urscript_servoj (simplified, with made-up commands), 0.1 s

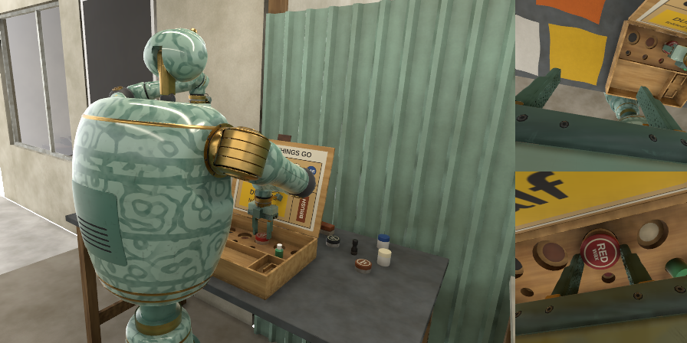R joints 72 3 -92 63 98 -92 89, 495 2 57, 0 0 -100, 1 -100 0, 53. L joints 120 56 -93 99 155 -132 93, 449 308 419, 0 0 -100, 0 -100 0, 110. Torso joints 383. Base. Camera -514 -686 599, 79 56 -23, 59 -81 4
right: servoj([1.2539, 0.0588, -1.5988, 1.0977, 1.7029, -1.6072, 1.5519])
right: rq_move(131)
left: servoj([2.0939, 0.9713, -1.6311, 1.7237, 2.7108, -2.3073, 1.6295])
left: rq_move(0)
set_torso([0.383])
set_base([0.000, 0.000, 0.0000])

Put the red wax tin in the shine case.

right: servoj([1.2472, 0.0570, -1.5998, 1.0926, 1.6948, -1.5993, 1.5470])
right: rq_move(144)
set_base([0.000, 0.000, 0.0001])
